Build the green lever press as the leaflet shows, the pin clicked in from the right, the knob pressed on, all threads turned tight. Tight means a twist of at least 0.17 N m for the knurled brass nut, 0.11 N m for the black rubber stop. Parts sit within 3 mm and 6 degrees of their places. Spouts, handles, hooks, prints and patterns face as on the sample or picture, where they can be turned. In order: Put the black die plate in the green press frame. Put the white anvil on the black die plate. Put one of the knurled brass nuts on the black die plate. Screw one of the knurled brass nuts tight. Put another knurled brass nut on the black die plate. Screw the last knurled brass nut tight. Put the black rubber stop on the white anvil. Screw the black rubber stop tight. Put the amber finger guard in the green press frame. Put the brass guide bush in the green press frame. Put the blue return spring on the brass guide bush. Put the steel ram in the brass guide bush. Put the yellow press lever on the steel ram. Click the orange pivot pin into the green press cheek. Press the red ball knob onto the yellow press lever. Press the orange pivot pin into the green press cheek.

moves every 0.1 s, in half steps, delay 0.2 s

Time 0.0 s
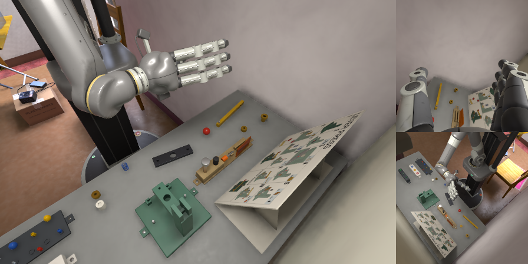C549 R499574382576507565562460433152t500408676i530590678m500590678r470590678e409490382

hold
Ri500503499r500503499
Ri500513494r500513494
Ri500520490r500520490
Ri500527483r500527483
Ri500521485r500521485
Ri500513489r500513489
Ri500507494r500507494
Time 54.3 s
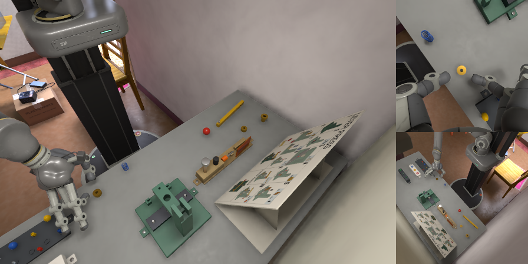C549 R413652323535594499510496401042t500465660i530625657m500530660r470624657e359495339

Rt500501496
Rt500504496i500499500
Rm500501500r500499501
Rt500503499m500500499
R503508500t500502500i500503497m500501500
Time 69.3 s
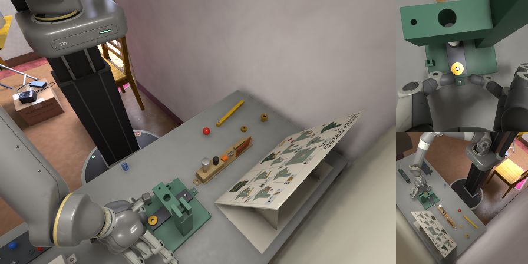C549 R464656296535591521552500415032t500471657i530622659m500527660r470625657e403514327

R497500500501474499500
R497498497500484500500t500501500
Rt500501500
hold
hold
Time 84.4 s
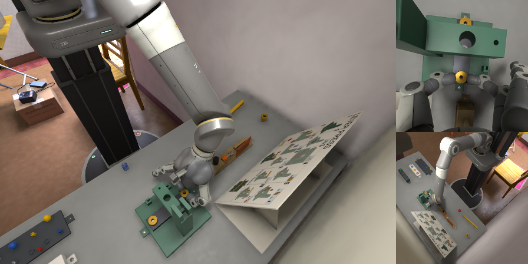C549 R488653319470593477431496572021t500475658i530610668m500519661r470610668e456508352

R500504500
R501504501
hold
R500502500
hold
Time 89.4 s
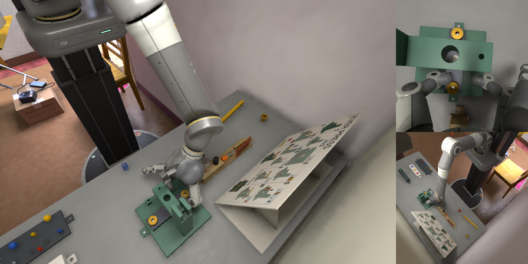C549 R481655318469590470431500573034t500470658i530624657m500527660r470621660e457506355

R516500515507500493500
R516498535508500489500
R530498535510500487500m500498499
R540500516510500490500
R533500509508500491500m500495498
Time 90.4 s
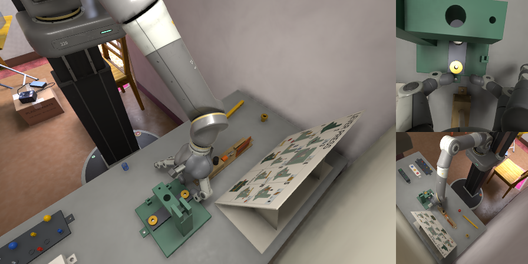C549 R489655327479596480431500572031t500471658i530624657m500525659r470622660e455505352

R463498452486502514500t500498500
R447500474490502513500
R456502488493502510500t500502499
R507502470t500504499
R552502450
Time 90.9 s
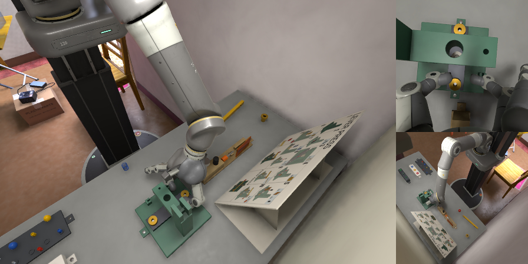C549 R482655319470591471431500573035t500468658i530624657m500527660r470622660e457506354

R543500472503500497500t500501500
R516500515507500493500
R516498535508500489500
R530500535510500487500
R540500516508500489500m500497498
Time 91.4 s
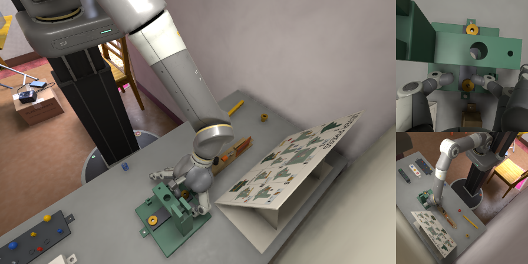C549 R488655315472592474431499573034t500471658i530624657m500528661r470622660e457510352

R536500509508500491500
R493500533506500494500m500494497e486484495
R456500557
R459498530499500501500m500499500
R486496486494500506500m500501501
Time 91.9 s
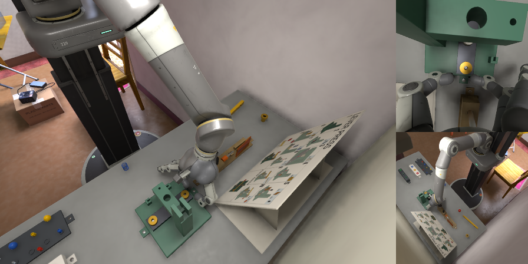C549 R492656323479596480431500573032t500471658i530624657m500526659r470622660e454508351

R497500472
hold
R490500493
R494500500
hold
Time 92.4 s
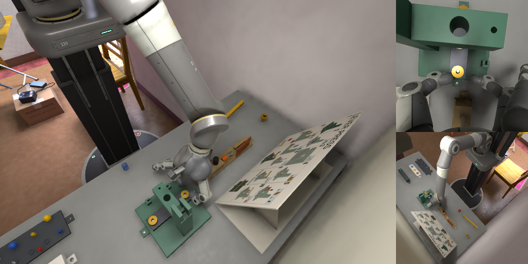C549 R489655323477595478431500572034t500469658i530624657m500527660r470622660e455506352

R496502499499500501500t500503499
R483500486494500506500
R468500475489500511500
R457502481489502511500t500504498
R459502491490502510500
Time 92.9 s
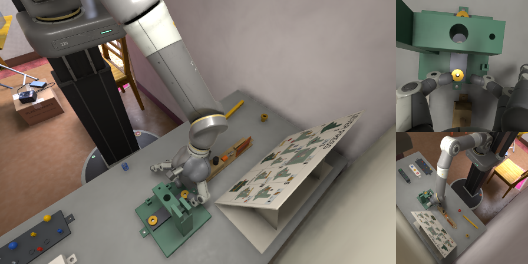C549 R487655321474593475431501572035t500469659i530624657m500527660r470622660e455506353

R502502472t500505498
R547502448500500503500t500504499
R545500471506500497500t500501500
R517500514507500493500t500499501
R516498535508500489500t500498501
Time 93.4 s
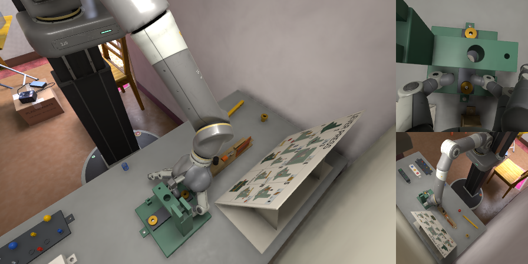C549 R488656312469591472431499573032t500473657i530624657m500528660r470622660e457511353

R530500538510500487500
R543500522510500487500m500498499
R540500516510500490500
R498500537506502494500m500493498
R457500559
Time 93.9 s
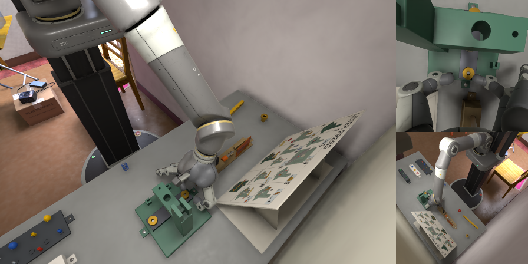C549 R495655319478595479431500572037t500471658i530624657m500531661r470622660e454509351

R458500532499500501500m500499500
R486498489494500506500
R494500466493500507500r500505496
R488498461493498507500m500501500
R484496456493486507500t500495503r500502498
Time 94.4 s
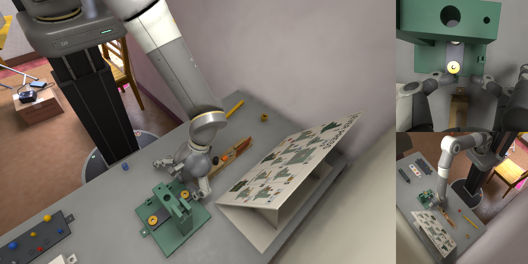C549 R490656326477595478431500572028t500475656i530624657m500526660r470623659e456505354

R485496452493474504500t500493503
R481498462497468503500t500493504
R490500485501468499500t500496502
R501500504500480500500t500499500
R506500506500492500500t500501499
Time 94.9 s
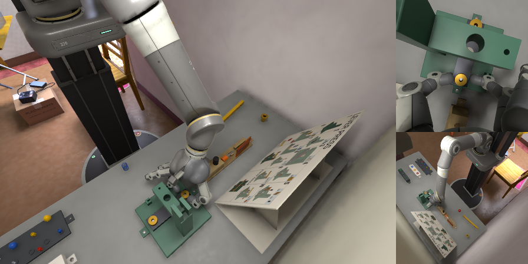C549 R487655318479593470417500556034t500470658i530624657m500527660r470625657e456505353

R504500501
hold
hold
hold
Rt500505500m500495500
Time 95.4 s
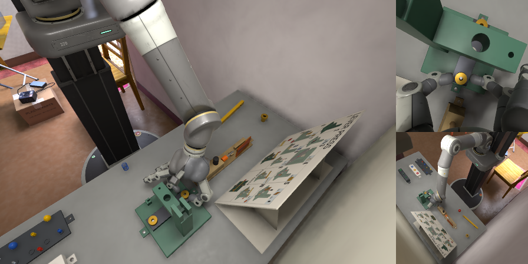C549 R488655319482593469414500550034t500470658i530624657m500527660r470625657e455504353

R499500499
Rm500495500
Rt500503500m500495500
Rt500498500m500495500
Rm500495500
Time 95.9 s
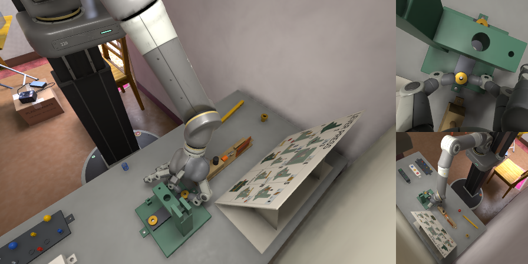C549 R488655319482593469414500550024t500474658i530624657m500522660r470625657e455504354

Rt500503498i500499501m500495497r500499501
Rt500511495i500494505m500484491r500494505
Rt500517491i500493506m500475483r500493506
Rt500517491i500492506m500473483r500492506
Rt500519491i500492506m500472482r500492506
Ri500492506m500471482r500492506
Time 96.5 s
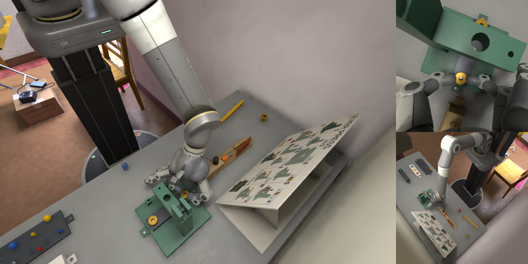C549 R488655319482593469414500550019t500476657i530619662m500518659r470619662e455504354

Ri500492505r500492505
Ri500492505r500492505
Ri500492505r500492505
R500502500500508500500t500518490i500492505r500492505
R501502501500524500500i500492504r500492504
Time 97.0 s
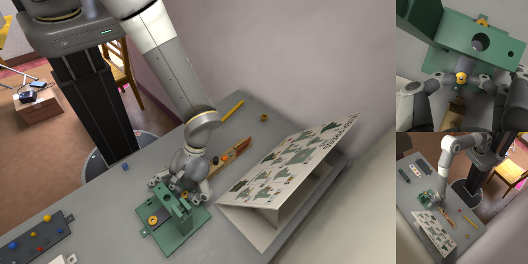C549 R488655319482593469414500550018t500477657i530607670m500518660r470607670e455504354

R501502501500534500500
R501502501500538500500i500496502m500470480r500496502
R503502503500538500500i500496501r500496502
R503502503500538500500
R503502503500538500500
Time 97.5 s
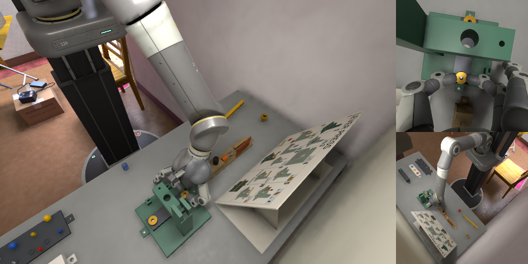C549 R488655319473593475431500573017t500477657i530596676m500518660r470597676e456507353

R504502501500538500500
R503502500500540500500
R503502500500540500500e496524487
R504502501499532499500
hold
